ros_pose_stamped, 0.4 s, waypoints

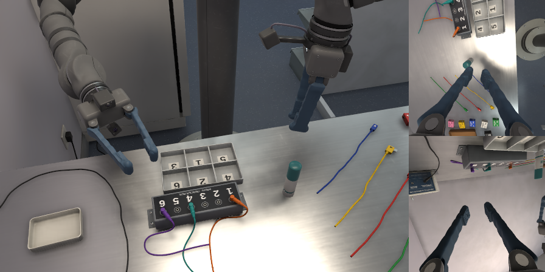R 766 26 143, 63 76 -16, -77 64 -1, 36. L 632 301 179, 12 -8 -99, -99 -10 -12, 20. Camera 1134 256 632, -67 -19 -72, -25 97 -2
right_pose: {position: {x: 0.7664, y: 0.0258, z: 0.1428}, orientation: {x: -0.326, y: 0.687, z: 0.271, w: 0.590}}
right_gripper: {position: 0.0363}
left_pose: {position: {x: 0.6321, y: 0.3013, z: 0.1790}, orientation: {x: -0.738, y: 0.671, z: -0.073, w: 0.012}}
left_gripper: {position: 0.0200}

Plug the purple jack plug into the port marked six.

right_pose: {position: {x: 0.7651, y: 0.0252, z: 0.1449}, orientation: {x: -0.328, y: 0.686, z: 0.273, w: 0.589}}
left_pose: {position: {x: 0.6322, y: 0.3012, z: 0.1790}, orientation: {x: -0.738, y: 0.671, z: -0.072, w: 0.013}}
